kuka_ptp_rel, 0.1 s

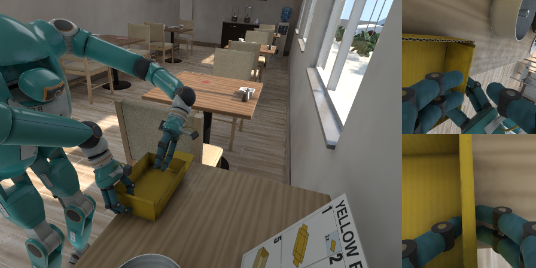R joints 90 44 -104 105 -129 59 8, 494 -109 26, 43 -1 -90, 0 -100 1, 6, tips 0 -11 145, 12 12 146, -12 12 146. L joints 71 35 -58 67 -66 58 -55, 555 -21 133, -1 -78 -62, 15 -62 77, 23, tips 0 27 146, 12 -14 147, -12 -12 147. Torso joints 481. Base. Camera 818 -531 553, -24 84 -48, 95 30 6

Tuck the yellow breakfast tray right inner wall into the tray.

R: PTP_REL {A1 0.02, A2 -0.04, A3 0.01, A4 0.01, A5 0.00, A6 0.05, A7 0.03}
R: GRIP(0.5)
L: PTP_REL {A1 -0.62, A2 -2.80, A3 0.65, A4 -2.15, A5 0.59, A6 -1.42, A7 -1.50}
L: GRIP(7.8)
L: SET_thumb({thumb_x 0.0, thumb_y -3.8, thumb_z 0.0})
L: SET_index({index_x 0.0, index_y 1.4, index_z 0.0})
